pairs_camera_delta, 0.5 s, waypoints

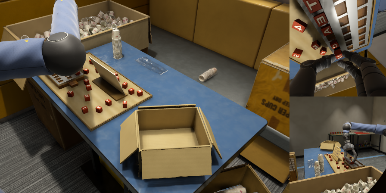R -423 -213 1325, -34 46 82, -92 0 -39, 10, tips 0 -17 176, 15 21 179, -15 10 176. Base. Camera 1492, 0 -78 -62

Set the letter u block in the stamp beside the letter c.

position x=+1 y=+7 z=+4 rotation rx=-0.6 ry=+1.9 rz=+0.6 grip=-10 thumb thumb_x=+0 thumb_y=+7 thumb_z=-3 index index_x=+0 index_y=-12 index_z=-4 middle middle_x=+0 middle_y=+0 middle_z=+0
